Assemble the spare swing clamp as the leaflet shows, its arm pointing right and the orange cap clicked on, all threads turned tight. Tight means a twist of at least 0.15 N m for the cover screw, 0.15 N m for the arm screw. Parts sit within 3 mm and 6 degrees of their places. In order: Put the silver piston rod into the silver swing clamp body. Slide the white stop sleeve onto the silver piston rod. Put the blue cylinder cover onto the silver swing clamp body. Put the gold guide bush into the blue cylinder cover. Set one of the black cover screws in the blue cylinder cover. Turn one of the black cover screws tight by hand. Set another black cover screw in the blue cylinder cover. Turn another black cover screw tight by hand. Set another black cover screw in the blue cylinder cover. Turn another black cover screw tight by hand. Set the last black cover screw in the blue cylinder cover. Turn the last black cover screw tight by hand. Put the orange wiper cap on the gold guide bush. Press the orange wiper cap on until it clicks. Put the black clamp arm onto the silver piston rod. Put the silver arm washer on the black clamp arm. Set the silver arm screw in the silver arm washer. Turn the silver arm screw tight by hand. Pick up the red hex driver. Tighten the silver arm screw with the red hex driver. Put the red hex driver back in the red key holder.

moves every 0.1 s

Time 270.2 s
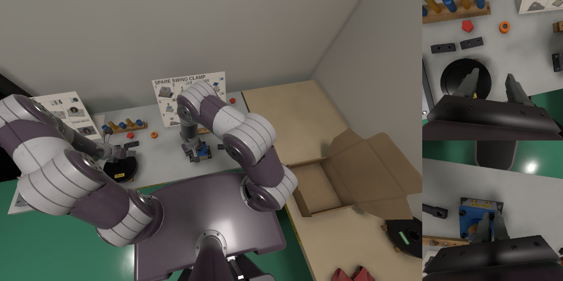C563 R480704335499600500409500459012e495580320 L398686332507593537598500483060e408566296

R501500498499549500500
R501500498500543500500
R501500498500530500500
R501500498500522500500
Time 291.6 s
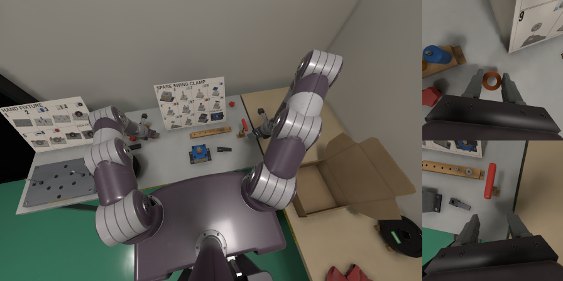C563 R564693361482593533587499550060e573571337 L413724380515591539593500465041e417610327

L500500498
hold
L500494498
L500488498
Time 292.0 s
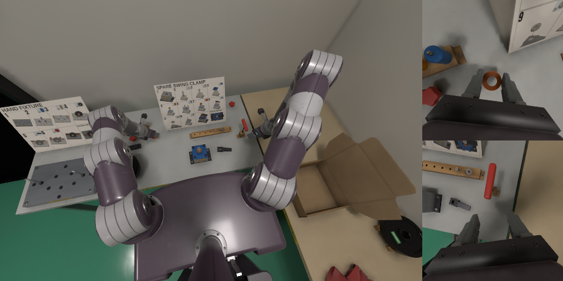C563 R565693361482593533586499550060e573571336 L413723379515591539593500464041e417609326

L500485498
L500484499
L501489499
hold
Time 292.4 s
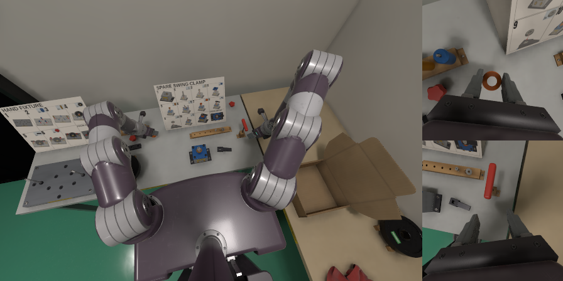C563 R564693361482593533587499550060e573571337 L413718379515591539594500465041e417604326

hold
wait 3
L500498498
L500498497
hold
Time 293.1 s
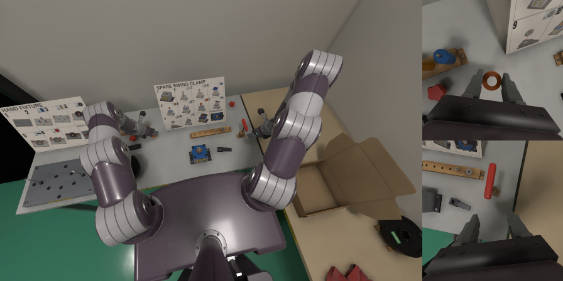C563 R565693361482593533586499550060e573571337 L413718379515591539593500464041e417603326

hold
Re499501499 Le500501500
R500503499e499505499 L500503499e500505500
R499511498e499512500 L500510499e500512500
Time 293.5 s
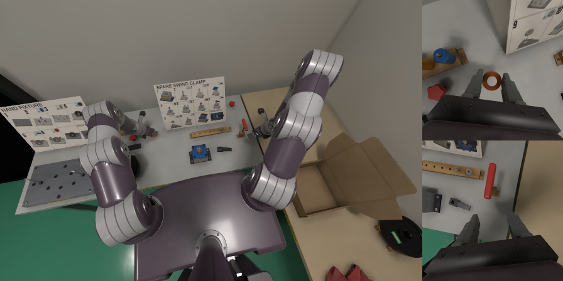C563 R565693361482593533587499550060e573570336 L413717379515591539593500464041e417603326

R499518499e499520501 L500518498e500519500
R500520499e499522500 L500521498e500522500
R500517499e499519499 L500517499e500519500
R500509499e499511498 L500509499e500511500
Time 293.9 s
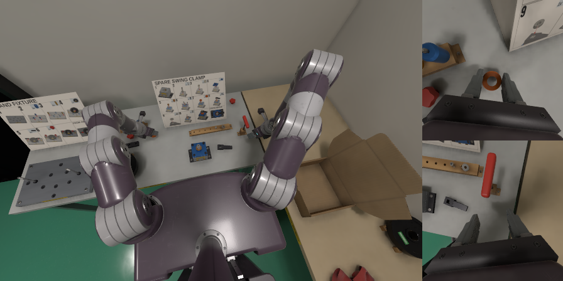C563 R564693361482593533586499550060e573570336 L413717379515591539593500464041e417603326

Le500504501
hold
hold
hold
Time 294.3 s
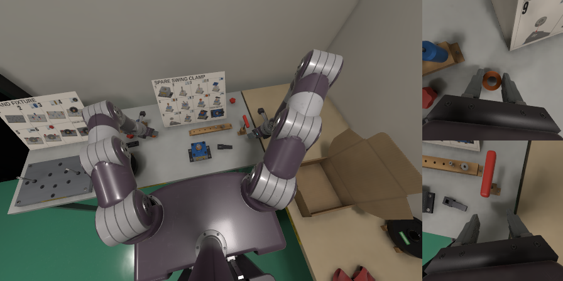C563 R564693362482593533586499550060e573570337 L413717379515591539593500464041e417603326

L502493499
L505486497500501500500
L516480491500504500500
L528477485500507500500
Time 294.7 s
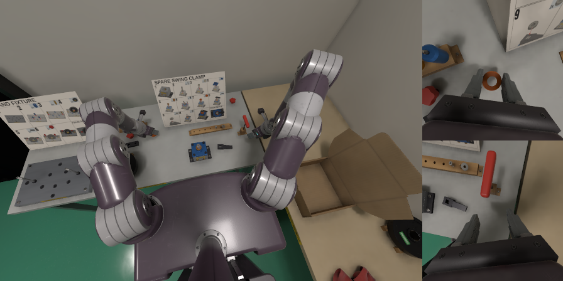C563 R565693361482593533587499550060e573570336 L416713378516591539593500463041e419598326

L538475482499510501500
L543476480499512500500
L546477479499512500500
L547479478499512500500
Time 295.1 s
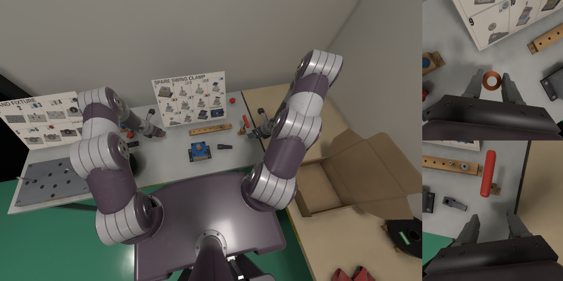C563 R564693362482593533586499550060e572570337 L432703371520591536586501449041e428585324

L548480477499513499500
L547480477499513499500
L547480477499513499500
L547480478499512499500
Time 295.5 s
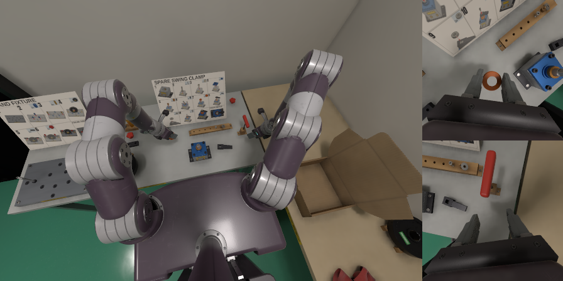C563 R564693362482593533586499550060e572570337 L449695363525592531577501436041e440575320

L547481478500512499500
L547481477500513499500
L547482477500513498500
L547483478500513498500
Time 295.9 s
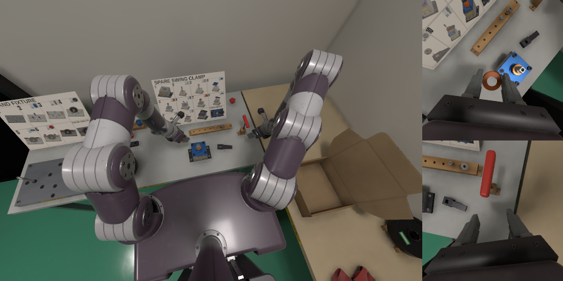C563 R564693362482593533586499550060e572570337 L471686353531591526563501422041e451567315

L544488479501512498500
L539493481501510499500
L526500487500507499500
L513506493500504499500
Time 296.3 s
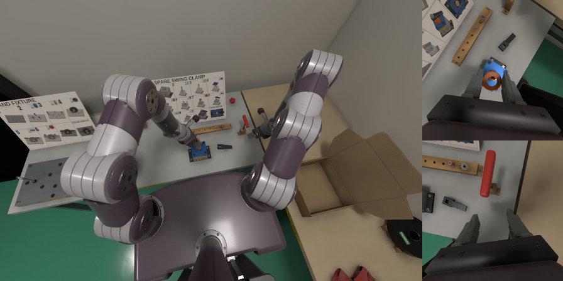C563 R564693362482593533587499550060e572570337 L486683346535591522552501414041e461565311

L504506497
hold
R499499498
hold
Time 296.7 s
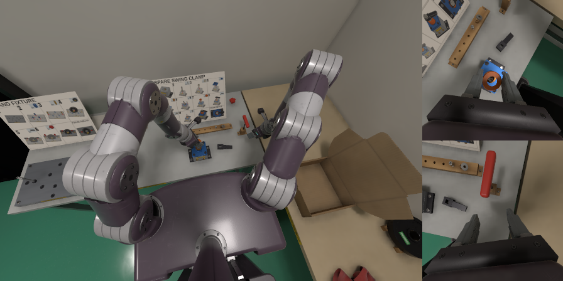C563 R564693362482593533586499550060e572570337 L488685345536591522551500414041e462566311

hold
L499501499
L499504499
L499505499
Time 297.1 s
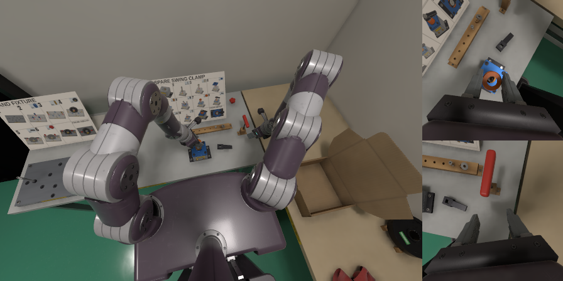C563 R564693362482593533587499550060e572570337 L488686345536591522551500414041e461567311

L500505498499501500500
L500505498
L500505498
L499505499
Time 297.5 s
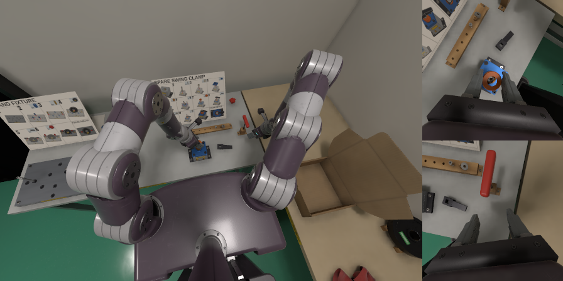C563 R564693362482593533587499550060e572570337 L488688345536591520550499413041e462569313

L499505499
L499505499
L499504499
L499504499
